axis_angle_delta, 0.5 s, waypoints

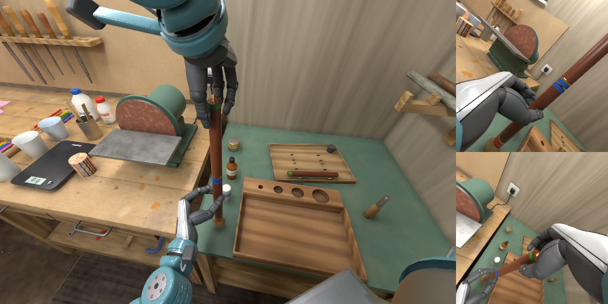R 394 -111 431, 1 2 -100, 69 -73 -1, 35, tips 15 22 125, 21 72 126, 4 72 126. L 395 -100 184, 34 -94 -8, -94 -34 0, 19, tips 15 -27 124, 21 -61 126, 4 -62 125. Base. Head -22 44. Camera 132 -31 600, 67 -27 -69, -38 -93 0

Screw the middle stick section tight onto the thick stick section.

right position: -0.1 0.2 -0.1; rotation: -0.02 -0.02 1.00 59.7; gripper: 3.5; thumb: 0.0 0.0 0.0; index: 0.0 0.0 0.0; middle: 0.0 0.0 0.0
left position: 0.1 0.0 -0.2; rotation: 0.55 0.43 0.72 1.1; gripper: 0.4; thumb: 0.1 -4.0 -1.8; index: -0.1 2.9 -1.5; middle: 0.1 1.2 -0.6
base: 0.0 0.1 0.0
